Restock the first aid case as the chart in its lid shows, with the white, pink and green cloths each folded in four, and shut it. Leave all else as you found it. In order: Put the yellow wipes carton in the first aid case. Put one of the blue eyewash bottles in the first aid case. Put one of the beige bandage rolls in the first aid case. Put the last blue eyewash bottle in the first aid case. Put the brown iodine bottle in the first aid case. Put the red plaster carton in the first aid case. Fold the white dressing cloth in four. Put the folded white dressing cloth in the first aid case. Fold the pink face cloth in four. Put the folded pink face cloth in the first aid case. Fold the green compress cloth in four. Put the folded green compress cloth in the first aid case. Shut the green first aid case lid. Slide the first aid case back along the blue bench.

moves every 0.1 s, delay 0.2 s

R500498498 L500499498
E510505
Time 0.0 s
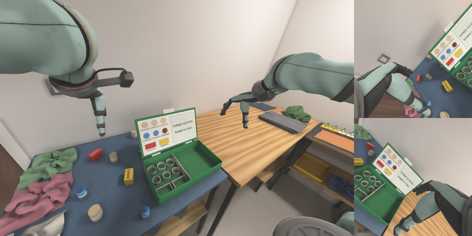C529 R557548344500600500452500588081t513490603i518589604m503590605e617514269 L456541317500600500548500412081t513510603i518411604m503410605e410508248 E471522

L499498498 E534517
E568532
E598547
E616556
E618556
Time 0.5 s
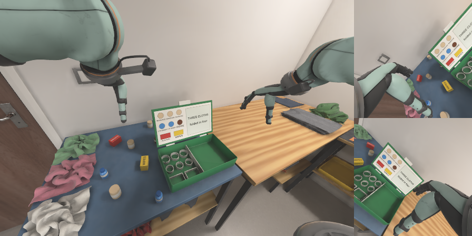C535 R577546333500600500469500595081t513490603i518589604m503590605e622512249 L473539324500600500532500405081t513510603i518411604m503410605e415506265 E482527

E602549
E570533
hold
hold
hold
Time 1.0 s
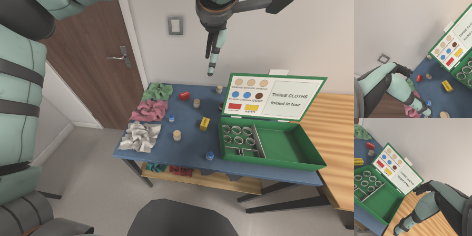C550 R621541283500600500522500598081t513490603i518589604m503590605e616507188 L527534329500600500478500402081t513510603i518411604m503410605e447501308 E513542

hold
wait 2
R498500500 L498500499
R494505503500498500500 L494507499500501500500
R488512507500495500500 L488515499500502500500
R483520511500493500500 L482524500500503500500
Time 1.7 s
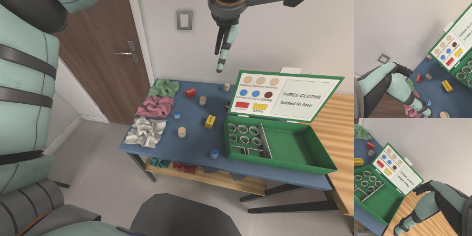C551 R622541280500600500525500597081t513490603i518589604m503590605e615507184 L530534328500600500475500403081t513510603i518411604m503410605e449500310 E514543

R479526515500492500500 L478531500500503500500
R475530517500490500500 L475536500500504500500
R474532518501489500500 L473539500500504500500
R474534518501489500500 L473540500500504500500
R474533518500490500500 L473539499500504500500
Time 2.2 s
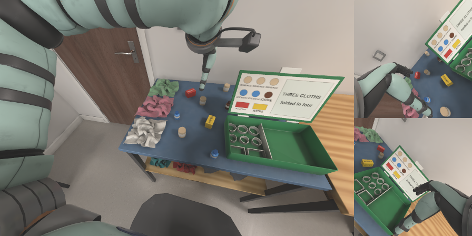C551 R613553287500600499511501599081t513490603i518589604m503590605e621511191 L520549329500600500470500405081t513510603i518411604m503410605e438509314 E514543

R474533518500490500500 L473539499499504500500e471533505
R474533517501489500500 L474539500499504500500e472532503
R477528515501490500500 L476534500500504500500
R482522512500493500500 L480527499500503500500
R487515508500495499500 L486519499500502500500
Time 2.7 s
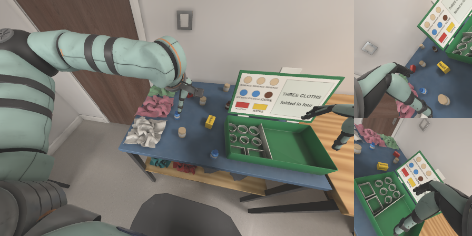C551 R600573297500600500491500600081t513490603i518589604m503590605e631523206 L506571329500600500462500407081t513510603i518411604m503410605e422524316 E514543

R491510505501496500500 L491513499
R495505502 L495506498500501501500
hold
hold
R499498499
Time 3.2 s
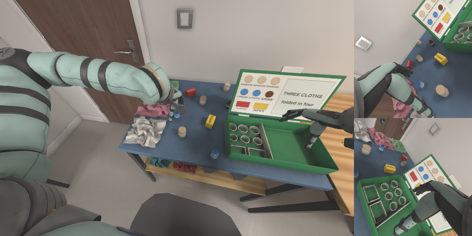C551 R593581302500600500481500598081t513490603i518589604m503590605e635532215 L500581328500600500459500409081t513510603i518411604m503410605e415531314 E514543

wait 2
R499497498 L499498499
R498497498 L498497499
hold
R499498499
hold
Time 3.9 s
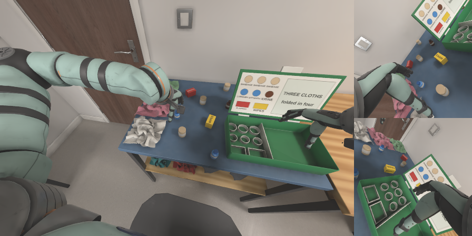C551 R593581302500600500482500598081t513490603i518589604m503590605e634531215 L499581328500600500459500409081t513510603i518411604m503410605e415530314 E514543

hold
R492498505500497500500i500499500m500499500
R484499513500494499500t500502501i500498501m500498500
R477500521500491499500t500507502i500495501m500497500e502522537
R471501525500489500500t500502501i500498501m500498500
R468502527500487500500t500505501i500496501
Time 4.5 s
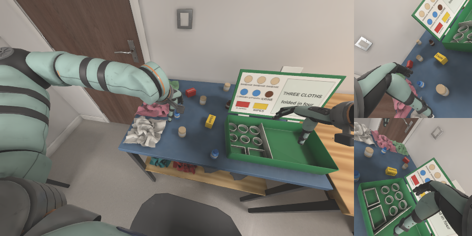C551 R589581306500600500476500597081t513490604i518588605m503588605e635535220 L499581329500600500459500409081t513510603i518411604m503410605e415530315 E514543

R467504528500486500500t500511502i500491501m500495500
R468505528501486500500t500501500i500499500m500499500
R469507527501485500500t500509502i500496501m500496501
R471509525501485500500t500496499i500503499m500498500
R473509523501486500500t500500501i500499500m500498500
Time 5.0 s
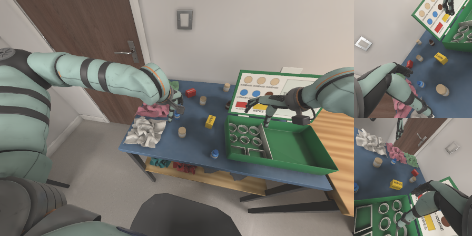C551 R572584322500600499451501587072t513498605i518581606m503585605e632548244 L499581329500600500459500409081t513510603i518411604m503410605e415531314 E514543

R475511522501486500500t500509501i500493501m500495500
R476512522501486500500t500499499i500499500m500497500
R477513521501486500500t500499499i500499499m500497500
R478514519501486500500m500497500
R480515517501486500500t500499499i500499499
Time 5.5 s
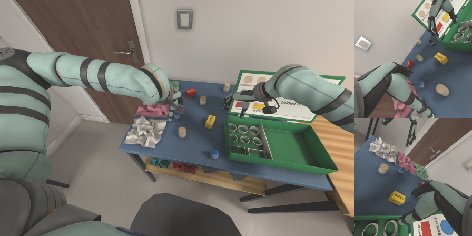C551 R558591335500600500429501570063t513503606i518577607m504580606e621557262 L499581328500600500459500409081t513510603i518411604m503410605e415530314 E514543

R481516517500486500500t500502500
R482522517500489500500t500508501i500495501m500497500
R483528515501492500500t500500499i500499500m500499500
R487534511501495500500t500505500i500495500m500498499
R492537507501496500500t501515499i500489499m500494499
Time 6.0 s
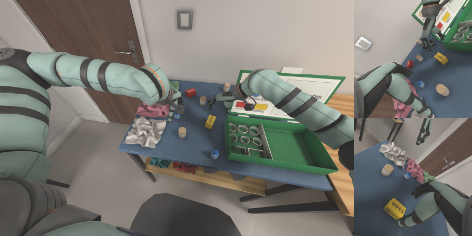C551 R547602345500600499414501551060t513504605i518575606m504576606e608565274 L499581328500600500459500409081t513510603i518411604m503410605e415530314 E514543

R497534502t500498500i500502500m500501500
R500527499
R501519498i500508500
R500512499
R500506499
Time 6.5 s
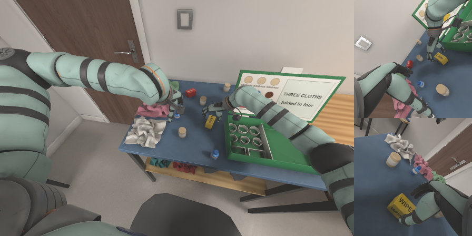C551 R544621348500600500411500546058t513505605i518575606m504576605e600575276 L499581328500600500459500409081t513510603i518411604m503410605e415530314 E514543

hold
hold
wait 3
R501498499
hold
hold
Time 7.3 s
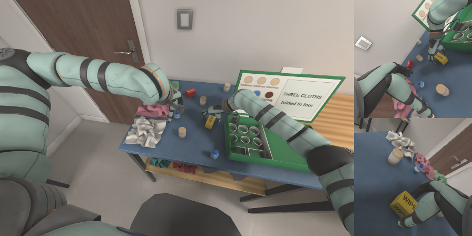C551 R544623348500600500412500547062t513502605i518577606m504577605e599577275 L499581328500600500459500409081t513510603i518411604m503410605e415530314 E514543

hold
Rt500503500i500496500m500495500
hold
Ri500496500m500495500
Rt500503500i500496500m500495500
Rt500503500i500496500m500495500
Ri500496500m500495500
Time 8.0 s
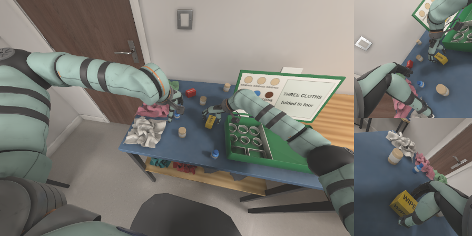C551 R544623348500600500412500547056t513504605i518573605m504572605e600577275 L499581328500600500459500409081t513510603i518411604m503410605e415530314 E514543

Rt500503500i500495500m500495500
Rt500503500i500495500m500495500
Rt500503500i500495500m500495500
Rt500503500i500495500m500495500
Rt500504500i500495500m500495500
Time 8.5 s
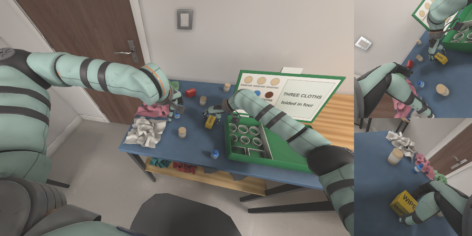C551 R544623348500600500412500547045t513508605i518566606m504565605e600577275 L499581328500600500459500409081t513510603i518411604m503410605e415530314 E514543

Rt500504500i500494500m500494500
Rt500505500i500494500m500494500
Rt500505500i500494500m500497500
Rt500501500i500498500
Rt500506499i500497499m500498499
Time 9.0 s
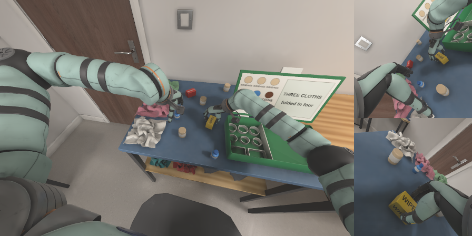C551 R544623348500600500412500547034t513512605i518559606m504558606e600577275 L499581328500600500459500409081t513510603i518411604m503410605e415530314 E514543

Rt500510498i500495498m500496498
Rt500513498i500493498
hold
Rt501513498i500492498m500495498
hold
hold
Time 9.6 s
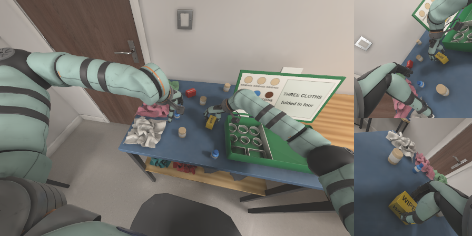C551 R544623348500600500412500547032t513513604i518557605m504557605e600577275 L499581328500600500459500409081t513510603i518411604m503410605e415530314 E514543

R500488499
R500477499
R500469498
R501465498
R505465496500505500500
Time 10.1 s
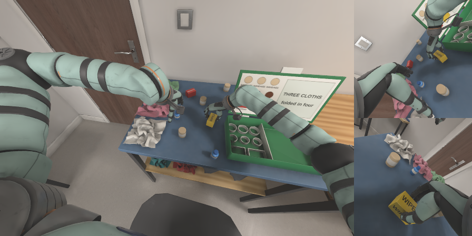C551 R544617348500600500412500547031t513513604i518557605m504557605e600575276 L499581328500600500459500409081t513510603i518411604m503410605e415530314 E514543

R510468492500510500500
R518472485500513500500
R525477480500514501500
R526486479500515501500
R523494480499515500500
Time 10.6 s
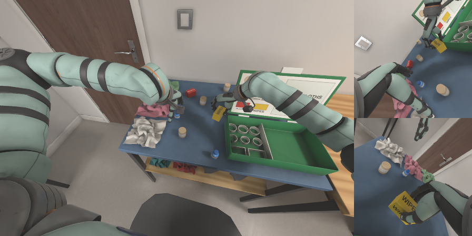C551 R550600344501600501420500560031t513513604i518557605m504557605e609566273 L499581328500600500459500409081t513510603i518411604m503410605e415530314 E514543

R520497480499515500500
R518499480499515500500
R517499480500515500500
R516499479500515500500
R516498479500515500500
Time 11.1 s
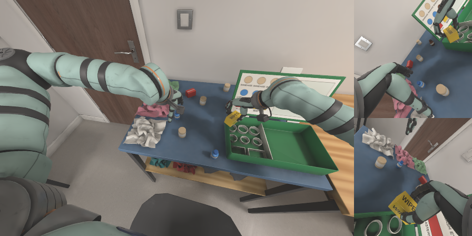C551 R562598333500600500441500581031t513513604i518557605m504557605e622561260 L499581328500600500459500409081t513510603i518411604m503410605e415531314 E514543

R516499479500515500500
R515500479499515500500
R515499479499516500500
R515499479500516500500
R515500479500515500500
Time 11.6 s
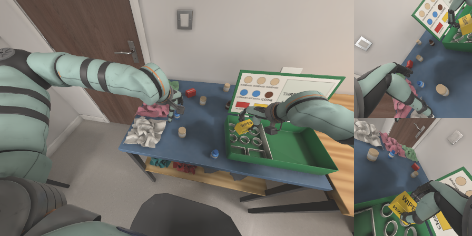C551 R571599322500600500467500594031t513513604i518557605m504557605e629557247 L499581329500600500459500409081t513510603i518411604m503410605e415531314 E514543

R515500480499515500500
R515500481499515500500
R516501482500515500500
R517503482500515500500
R517513483500515499500
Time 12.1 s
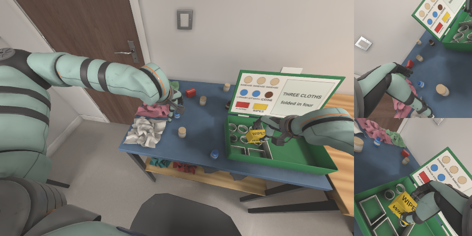C551 R580599311500600500496500600031t513513604i518557605m504557605e634553236 L499581329500600500459500409081t513510603i518411604m503410605e415531314 E514543

R516523485500514499500
R510527491499509500500
R503525496499504500500
R500520499
R499514499
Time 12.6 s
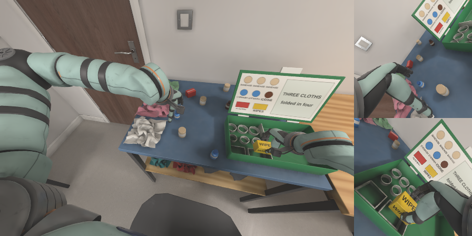C551 R588610305500600500519500598031t513513604i518557605m504557605e635554229 L499581329500600500459500409081t513510603i518411604m503410605e415531315 E514543

R499507499
hold
hold
hold
hold
hold
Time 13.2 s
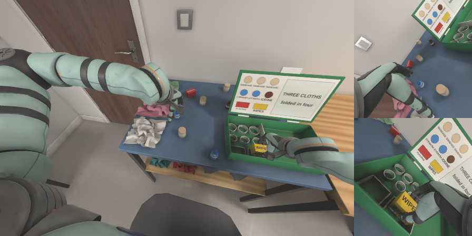C551 R588616305500600500519500598031t513513604i518557605m504557605e635558229 L499581329500600500459500409081t513510603i518411604m503410605e415531314 E514543

R498498499
hold
R499499500
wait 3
R499500498
R499503498501501500500
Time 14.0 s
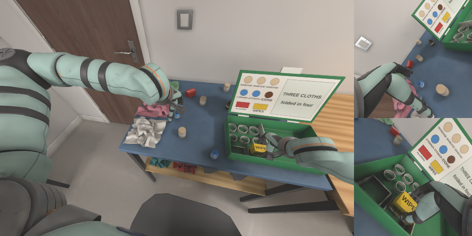C551 R587616305500600500519500598031t513513604i518557605m504557605e635559229 L499581329500600500459500409081t513510603i518411604m503410605e415531314 E514543

R499504498
R499504498t502513498i499492498m500495499
R500504498
R500504499
R499504499
